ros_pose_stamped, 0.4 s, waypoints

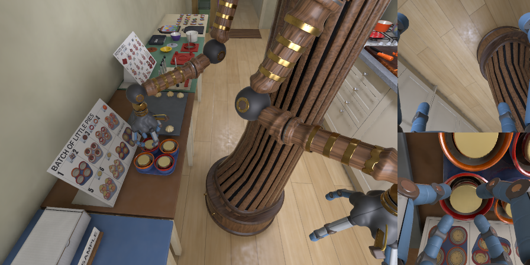R 595 -118 79, 0 0 -100, 91 41 0, 58, tips 0 -40 179, 39 0 179, 0 38 179, -38 0 179. L 110 590 223, 0 0 -100, 97 -25 0, 195, tips 0 110 179, 110 0 179, 0 -110 179, -110 0 179. Base. Camera 580 623 841, -23 -66 -72, -94 34 -1
right_pose: {position: {x: 0.5952, y: -0.1176, z: 0.0793}, orientation: {x: 0.541, y: 0.841, z: 0.001, w: 0.001}}
right_gripper: {position: 0.0584}
right_thumb: {thumb_x: 0.0000, thumb_y: -0.0395, thumb_z: 0.1789}
right_index: {index_x: 0.0389, index_y: 0.0002, index_z: 0.1789}
right_middle: {middle_x: 0.0002, middle_y: 0.0385, middle_z: 0.1787}
right_ring: {ring_x: -0.0385, ring_y: -0.0001, ring_z: 0.1787}
left_pose: {position: {x: 0.1100, y: 0.5898, z: 0.2227}, orientation: {x: 0.791, y: 0.612, z: 0.001, w: 0.001}}
left_gripper: {position: 0.1954}
left_thumb: {thumb_x: 0.0000, thumb_y: 0.1097, thumb_z: 0.1789}
left_index: {index_x: 0.1098, index_y: 0.0000, index_z: 0.1788}
left_middle: {middle_x: 0.0000, middle_y: -0.1098, middle_z: 0.1788}
left_ring: {ring_x: -0.1098, ring_y: 0.0000, ring_z: 0.1788}
base: {forward: 0.0000, left: 0.0000, turn_left: 0.000}

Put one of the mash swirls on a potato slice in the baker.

right_pose: {position: {x: 0.4717, y: -0.2179, z: 0.0752}, orientation: {x: 0.541, y: 0.841, z: 0.000, w: 0.000}}
right_gripper: {position: 0.0696}
right_thumb: {thumb_x: 0.0000, thumb_y: -0.0446, thumb_z: 0.1789}
right_index: {index_x: 0.0446, index_y: 0.0002, index_z: 0.1789}
right_middle: {middle_x: 0.0002, middle_y: 0.0442, middle_z: 0.1787}
right_ring: {ring_x: -0.0442, ring_y: -0.0001, ring_z: 0.1787}
left_pose: {position: {x: 0.1097, y: 0.5893, z: 0.2230}, orientation: {x: 0.791, y: 0.612, z: 0.001, w: 0.000}}
